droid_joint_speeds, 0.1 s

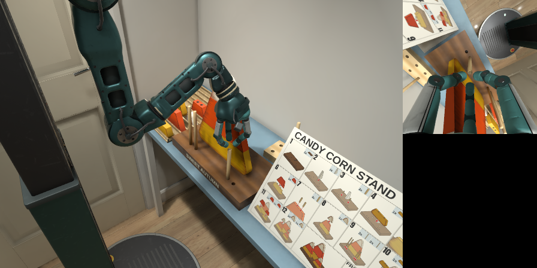R joints 7 -6 130 -28 -94 -142, 356 -89 206, 0 0 -100, -57 82 0, 17, tips 0 -17 152, 15 9 152, -14 8 152. Torso joints 788. Base. Camera -55 -629 780, 39 67 -63, 86 -51 -2

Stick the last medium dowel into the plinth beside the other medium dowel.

[0.21, 0.09, 0.13, 0.22, -0.05, -0.31, 0.89, 0.000, 0.000, 0.000, 0.000, 0.000, 0.000, 0.000, 0.000, 0.000, 0.001, 0.000, 0.000, 0.00]
